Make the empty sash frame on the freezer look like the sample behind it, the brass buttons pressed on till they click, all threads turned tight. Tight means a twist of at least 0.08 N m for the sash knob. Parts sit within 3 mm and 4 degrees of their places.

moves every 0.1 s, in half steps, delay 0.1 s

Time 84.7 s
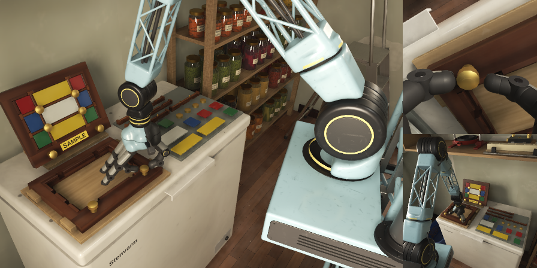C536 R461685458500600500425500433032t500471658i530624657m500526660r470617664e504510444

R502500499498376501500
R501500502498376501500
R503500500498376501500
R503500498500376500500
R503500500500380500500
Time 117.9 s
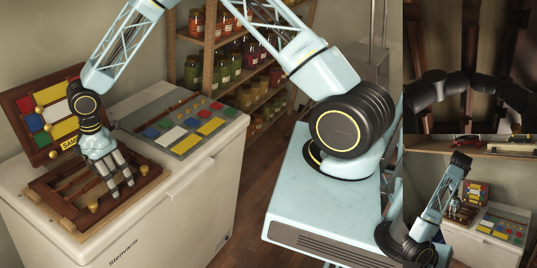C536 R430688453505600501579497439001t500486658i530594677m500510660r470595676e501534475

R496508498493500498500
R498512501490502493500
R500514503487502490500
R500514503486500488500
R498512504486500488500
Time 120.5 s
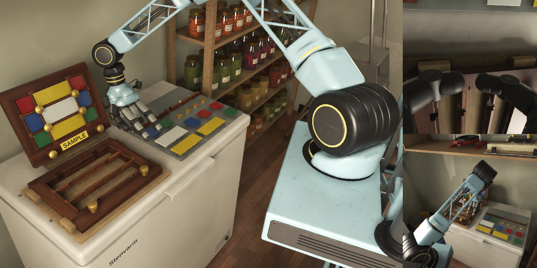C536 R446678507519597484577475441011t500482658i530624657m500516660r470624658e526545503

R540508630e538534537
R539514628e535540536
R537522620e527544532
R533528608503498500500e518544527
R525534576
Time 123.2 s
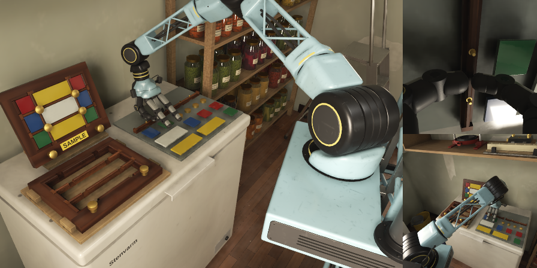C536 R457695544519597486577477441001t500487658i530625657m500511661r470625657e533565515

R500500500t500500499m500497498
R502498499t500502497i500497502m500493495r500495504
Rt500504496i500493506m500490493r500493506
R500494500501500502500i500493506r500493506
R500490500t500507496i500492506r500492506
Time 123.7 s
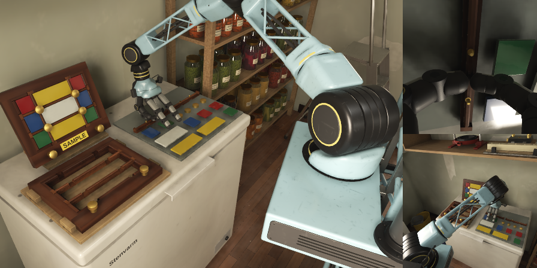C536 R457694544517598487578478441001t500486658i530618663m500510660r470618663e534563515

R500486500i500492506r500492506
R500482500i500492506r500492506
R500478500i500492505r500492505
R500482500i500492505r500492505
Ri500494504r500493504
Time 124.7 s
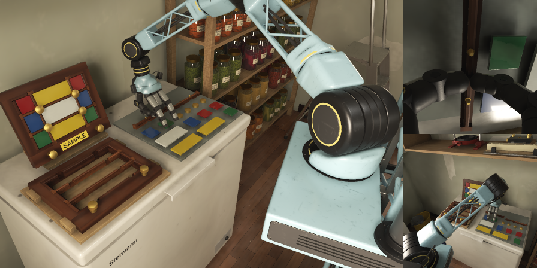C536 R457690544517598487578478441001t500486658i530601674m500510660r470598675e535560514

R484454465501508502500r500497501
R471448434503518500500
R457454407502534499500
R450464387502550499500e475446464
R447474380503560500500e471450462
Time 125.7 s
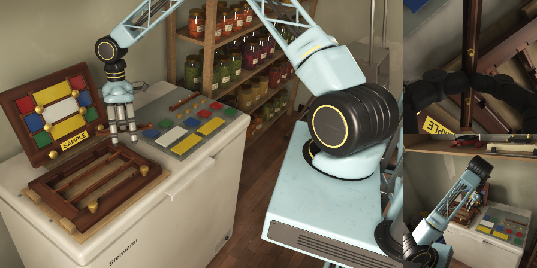C536 R435676495505599484512483402001t500486658i530599675m500510660r470595676e521535494

R446498375500564497500
R446500375500564497500
R446502375503564498500
R443508375502564496500
R444512379500558497500
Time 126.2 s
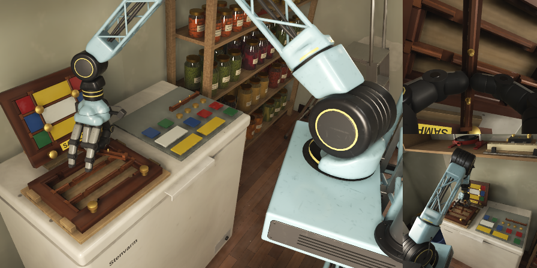C536 R421677464498599485458485411001t500486658i530599675m500510660r470595676e505528473

R450518387499546498500
R461524409500528500500
R474530435500512500500
R485526464500504500500
hold
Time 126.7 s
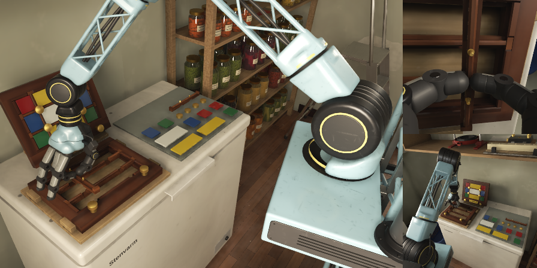C536 R412683443496599485438486423001t500486658i530599675m500510660r470595676e493530459

hold
hold
hold
R498500501
R498504501506498498500
R497508502511496494500
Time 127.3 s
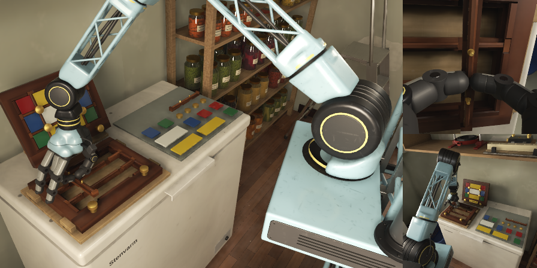C536 R412683443496599486438487423001t500486658i530599675m500510660r470595676e493530458

R496510501511496494500
R497510502
R500510503
R501510502
R502510499
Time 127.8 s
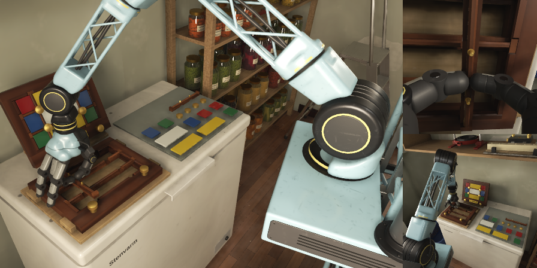C536 R411686444499600491439492421001t500486658i530599675m500510660r470595676e490531455

R502510499
R498508501
R497506502
R497506502501500502500
R498506501502500503500
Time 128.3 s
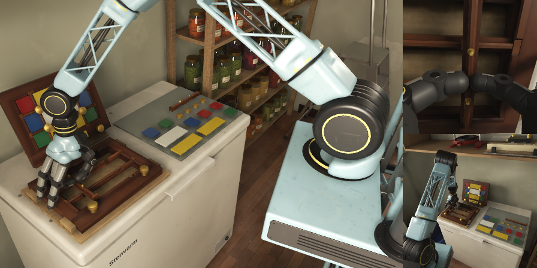C536 R411688444499600491439492421001t500486658i530599675m500510660r470595676e489533455

R498508501500500507500
R500512500496500511500
R501514502492500513500
R501514502489500516500
R500512500486500515500
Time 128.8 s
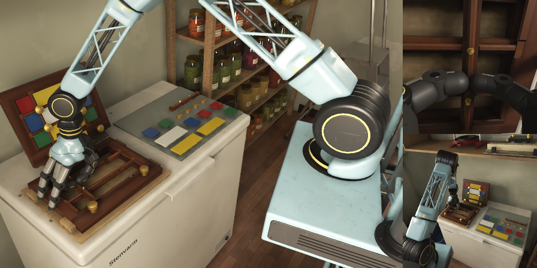C536 R411690444491599489440486422001t500487658i530599675m500511660r470595676e491533459

R501512502487500512500
R498510501490500507500
R500504500495500504500
hold
hold
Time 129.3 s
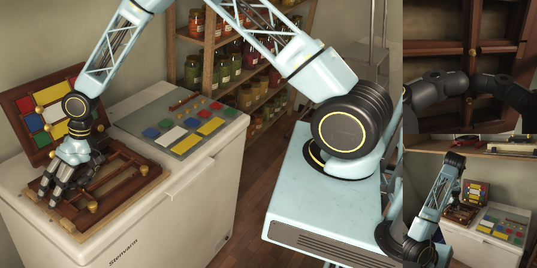C536 R411692444484597481441475423001t500487658i530599675m500511660r470595676e494535467

R499500498t500504497i500499500m500493496
Rt500501499i500499500m500498499
R499498498t500499500i500501500m500501500
R501492502i500501500
R504480509t500499500m500502500
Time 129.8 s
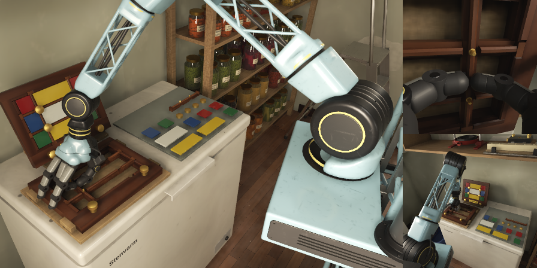C536 R411692444484597481441475423002t500486658i530600675m500511660r470595676e495535467

R512466523500502500500t500498500i500503498m500503500r500504498
R527458550500506500500t500496500i500513492m500505500r500515492
R542458576500512500500i500515491m500504500r500520488
R555468599500522497500i500515490m500502500r500519488
R560474610502530496500i500511492r500515489
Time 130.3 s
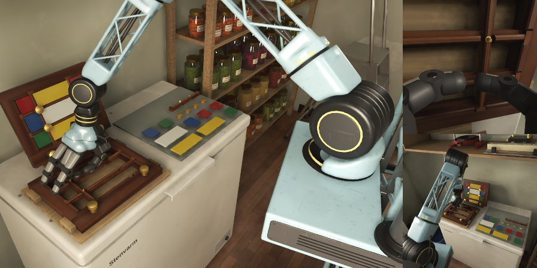C536 R419683458482597483435475428010t500482658i530614666m500516660r470614665e505527473

R565482614504538495500i500507494
R565484616504542495500i500505496r500506495
R567490615504544495500i500505496
R562492616504542495500r500502498
R564494615502542493500i500504496
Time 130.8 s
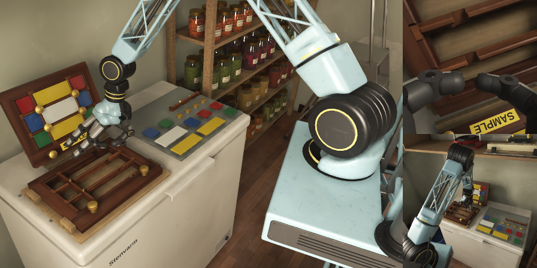C536 R435679487482598492413480455011t500482658i530622659m500516660r470624657e517520477

R564494615502542493500
R565498616502544493500r500501500
R562498616502544493500
R562498616501544494500
R564500615501542494500
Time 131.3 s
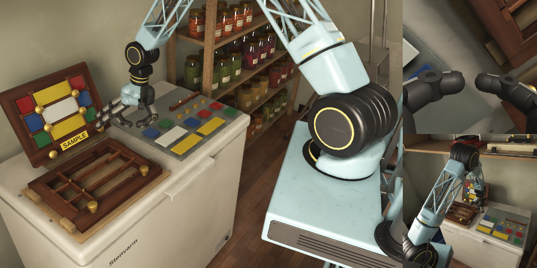C536 R451678517485599499402485491011t500482658i530624657m500516660r470625657e524519482

R565502616501542494500
R564502615500542493500
R562504616501544494500
R563504618501544494500
R562506616498542494500
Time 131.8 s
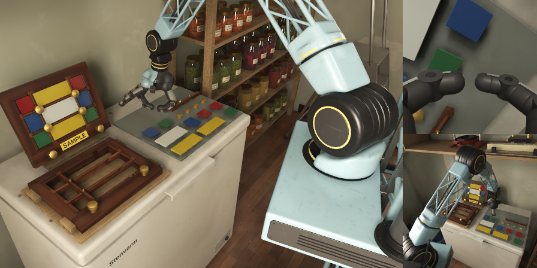C536 R466679543489599503404489525011t500482658i530624657m500516660r470625657e528524489

R562508616498542494500
R563512618499540496500
R564516615499536496500
R561520607500528497500
R553524598500518497500
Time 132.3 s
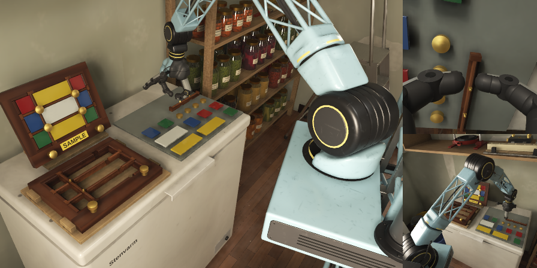C536 R482681572495600503417494556011t500482658i530624657m500516660r470624657e531535500

R538528571
R525528546500502500500
R512520519
hold
R499500498503500500500
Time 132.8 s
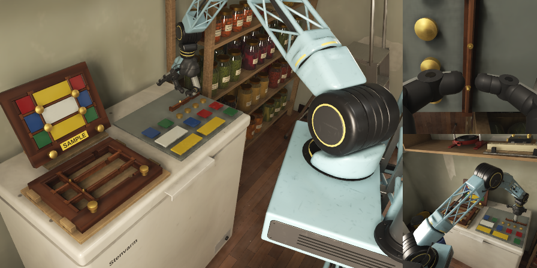C536 R489687586495600502421495561011t500482658i530624657m500516660r470624657e533543506

hold
hold
R501510502
R501520504
R501530504
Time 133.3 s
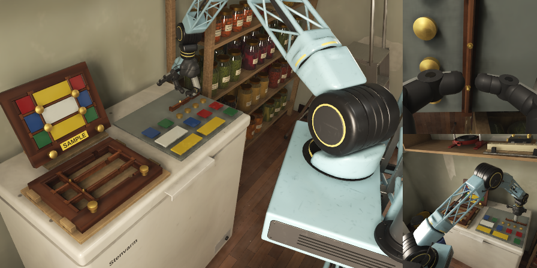C536 R489688586495600503421494561011t500482658i530624657m500516660r470624657e533545507

R500530503
R500526500
R500520500
R500510500
hold
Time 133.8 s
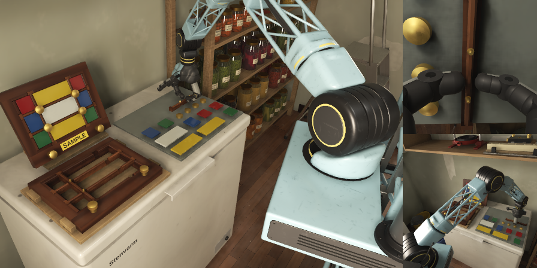C536 R489695587495600503421494561011t500482658i530624657m500516660r470624657e532549508

hold
hold
hold
R500500500499500498500t500503500m500496500
Rt500505500m500495500
Rm500495500
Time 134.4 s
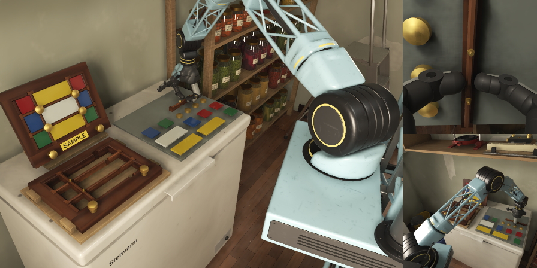C536 R489695587496600503421495561006t500484658i530624657m500513660r470624657e532549508

Rt500504500m500494499
R500500500499500498500t500504500
Rt500500499m500498499
R499500498t500502498i500496503m500495497r500498502
R499498498499500498500t500504497i500493506m500492495r500494505
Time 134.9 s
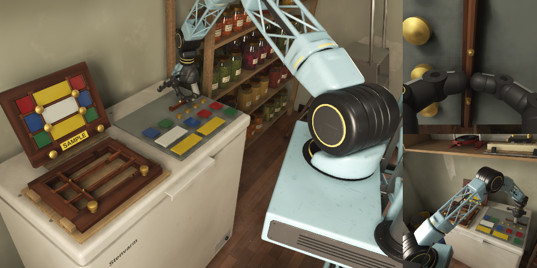C536 R489695587497600502421496561001t500486658i530623658m500510660r470624658e531549508

R500496500t500505497i500492506m500491495r500490508
R498494501t500506496i500492506m500490495
R500490500i500492506r500492506
R500486500499500498500i500492505r500492505
R500480500i500492505r500492505
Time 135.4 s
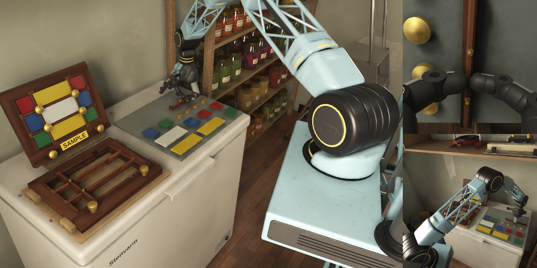C536 R489693587498600501421498561001t500486658i530610668m500510660r470610668e531549508

R498478501i500492505r500492505
R500482500i500492504r500492505
Ri500492504r500492505
Ri500493504
hold
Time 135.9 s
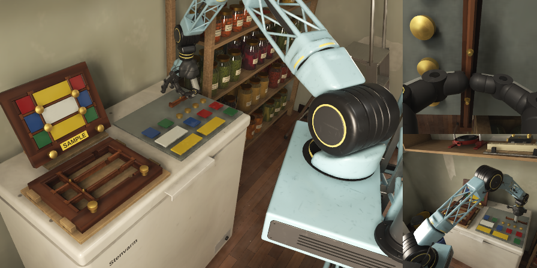C536 R489690587498600501421498561001t500486658i530599674m500510660r470599675e531547507

Ri500495503r500499500
R498488494
R495472486
R482456463501506502500r500498501
R468450431500516500500
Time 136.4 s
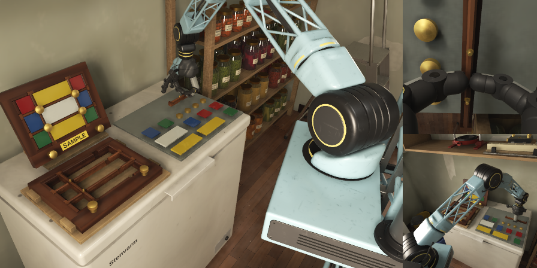C536 R487684582497600502422497563001t500486658i530595676m500510660r470598675e531542504

R451456402500528500500
R442466383499542498500
R440476377497552500500
R439480376497556500500
R439486376498556501500
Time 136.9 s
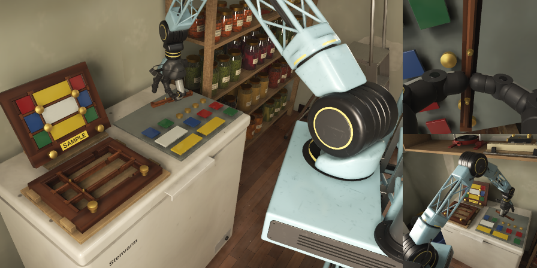C536 R474677556498600502449497586001t500486658i530595676m500510660r470597676e519527485

R438490374498558501500
R441492374497558502500
R441494374498556501500
R441496374498556501500
R437500372498556501500
